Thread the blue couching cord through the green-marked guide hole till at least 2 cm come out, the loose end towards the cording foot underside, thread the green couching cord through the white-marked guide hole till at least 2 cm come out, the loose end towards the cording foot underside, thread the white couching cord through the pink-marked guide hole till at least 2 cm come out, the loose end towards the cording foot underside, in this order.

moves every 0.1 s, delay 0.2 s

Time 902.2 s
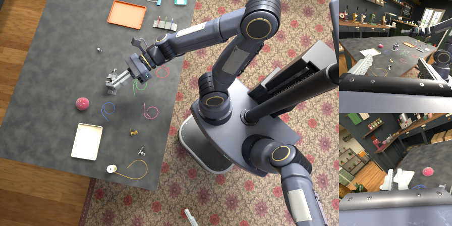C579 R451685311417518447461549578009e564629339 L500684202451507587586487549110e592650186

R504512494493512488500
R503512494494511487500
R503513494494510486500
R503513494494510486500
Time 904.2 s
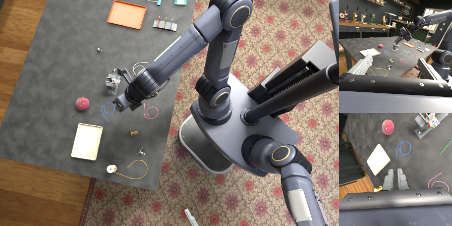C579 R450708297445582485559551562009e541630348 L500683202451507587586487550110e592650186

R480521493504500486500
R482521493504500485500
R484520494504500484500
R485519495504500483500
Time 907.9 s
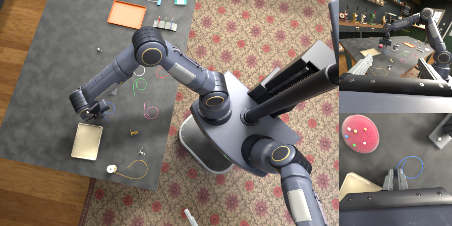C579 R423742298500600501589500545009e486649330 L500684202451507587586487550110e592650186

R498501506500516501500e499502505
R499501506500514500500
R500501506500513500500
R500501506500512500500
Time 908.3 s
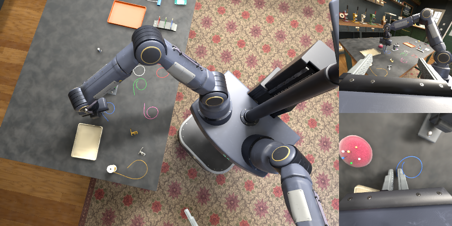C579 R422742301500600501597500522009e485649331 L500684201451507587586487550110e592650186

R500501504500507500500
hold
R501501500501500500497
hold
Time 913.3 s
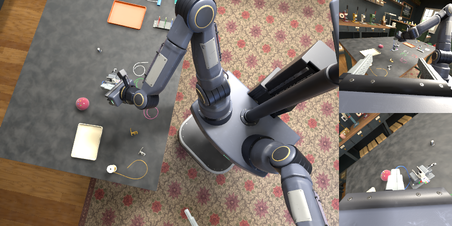C579 R435706320416542535551537578000e518637354 L500684201451507587586487549110e591650186

R512494513502497519500e488529533
R514496514502497519500e487532532
R515501515502498517500e488527524
R514507516501499514500e489521517
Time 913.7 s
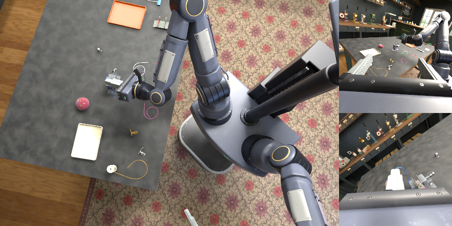C579 R439703324407520531537545581000e514646365 L500684201451507587586487549110e592650186

R510511512501500508500
R504513507500500503500
R501510503500500501500
hold
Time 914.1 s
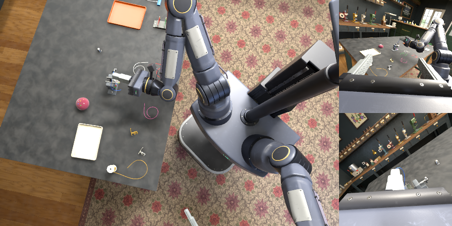C579 R444706330404500529525550583000e508658374 L500684202451507587586487550110e591650186

hold
hold
hold
hold
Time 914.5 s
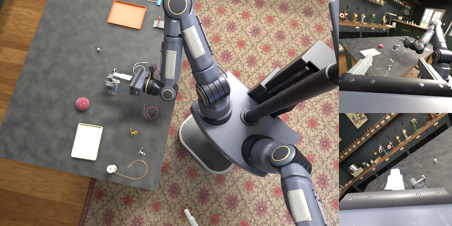C579 R444707331404500529525550583000e507659375 L500684201451507587586487550110e591650186

R502502501
hold
hold
hold
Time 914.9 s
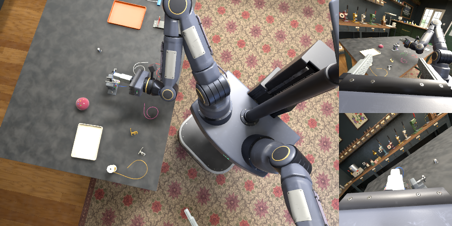C579 R445707331404500529525550583000e507659375 L500684202451507587586487550110e591650186

hold
hold
hold
hold
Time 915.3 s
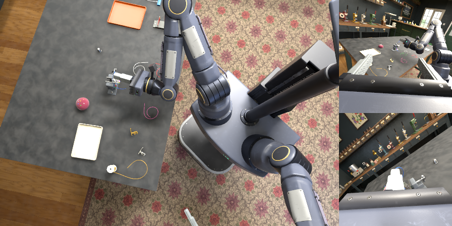C579 R445707331404500529525550583000e507659375 L500684202451507587586487550110e591650186

hold
hold
hold
hold
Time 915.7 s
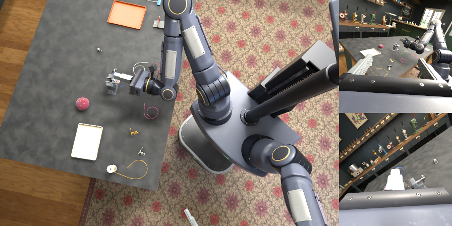C579 R445707331404500529525550583000e507659375 L500684202451507587586487550110e591650186

hold
hold
hold
hold
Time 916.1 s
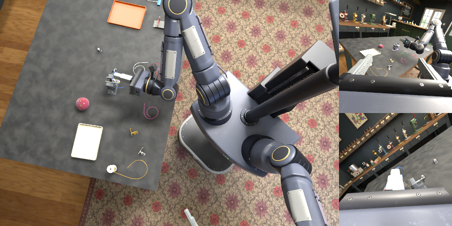C579 R445707331404500529525550583000e507659375 L500684202451507587586487550110e591650186

hold
hold
hold
hold
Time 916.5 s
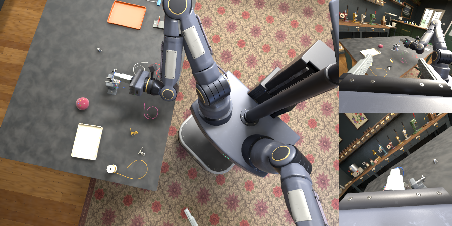C579 R445707331404500529525550583000e507659375 L500684202451507587586487550110e591650186

hold
hold
hold
hold
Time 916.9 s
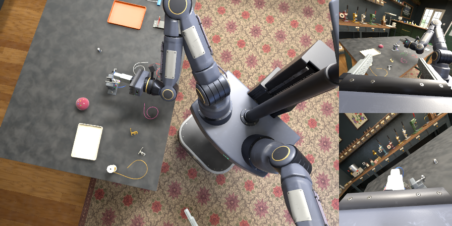C579 R445707331404500529525550583000e507659375 L500684202451507587586487550110e591650186

hold
hold
hold
hold
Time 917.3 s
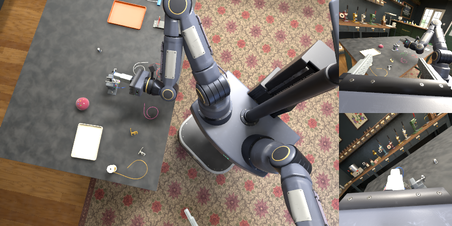C579 R445707331404500529525550583000e507659375 L500684202451507587586487550110e591650186

hold
hold
hold
hold
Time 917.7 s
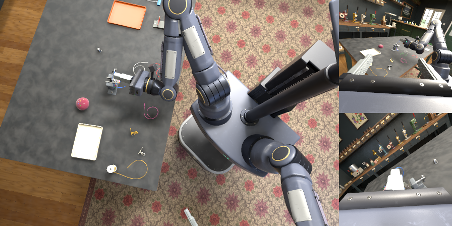C579 R445707331404500529525550583000e507659375 L500684202451507587586487550110e591650186

R502504500
R503506501
R502506501
R501505500
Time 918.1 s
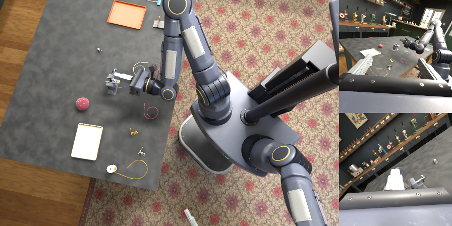C579 R445708331404500529525550583000e506661375 L500684201451507587586487550110e591650186

hold
hold
hold
hold
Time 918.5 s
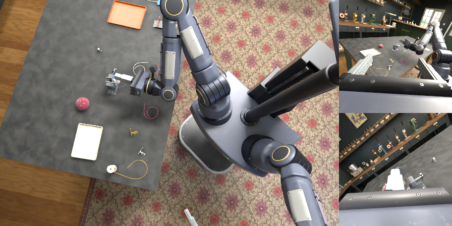C579 R445710331404500529525550583000e505662375 L500684202451507587586487550110e591650186

hold
hold
hold
hold
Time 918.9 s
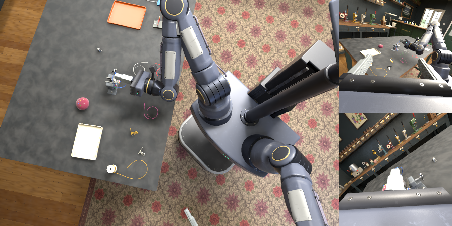C579 R445710331404500529525550583000e505662375 L500684202451507587586487550110e591650186

hold
R502500500
R502499501
R502501501
